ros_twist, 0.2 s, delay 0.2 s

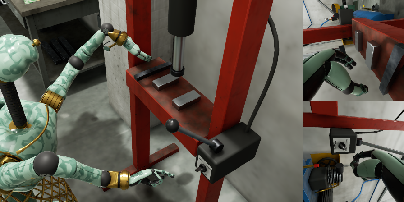R 577 -87 9, 84 -24 -49, 52 63 58, 0, tips 27 66 79, 24 92 102, 4 34 53. L 393 497 118, 55 50 -67, -71 71 -5, 51, tips 12 -7 105, 18 -71 106, 3 -71 105. Camera 650 -700 981, -13 72 -68, 98 19 1

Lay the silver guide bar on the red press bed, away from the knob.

right_twist: {linear: {x: 0.000, y: 0.000, z: 0.000}, angular: {x: 0.00, y: 0.00, z: 0.00}}
right_gripper: {position: 0.000}
right_thumb: {thumb_x: 0.000, thumb_y: 0.000, thumb_z: 0.000}
right_index: {index_x: 0.000, index_y: 0.000, index_z: 0.000}
right_middle: {middle_x: 0.000, middle_y: 0.000, middle_z: 0.000}
left_twist: {linear: {x: 0.003, y: 0.002, z: -0.002}, angular: {x: 0.00, y: 0.00, z: 0.00}}
left_gripper: {position: 0.052}
left_thumb: {thumb_x: 0.000, thumb_y: 0.000, thumb_z: 0.000}
left_index: {index_x: 0.000, index_y: 0.000, index_z: 0.000}
left_middle: {middle_x: 0.000, middle_y: 0.000, middle_z: 0.000}
